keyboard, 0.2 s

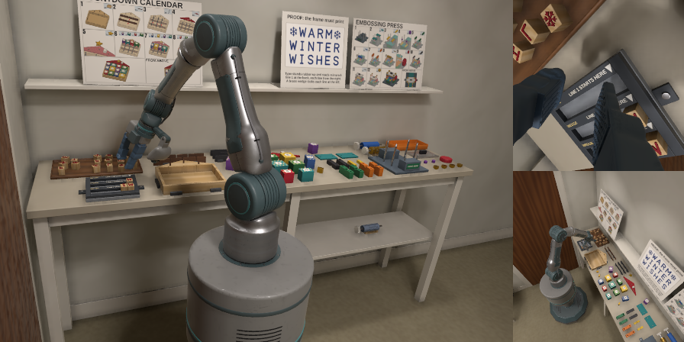R -396 538 1260, -42 91 3, 75 37 -55, 33. Base. Camera 609, 3 38 92, 100 -9 0

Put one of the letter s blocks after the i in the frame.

> a4 f2 w49 i13 q12 l6 x3
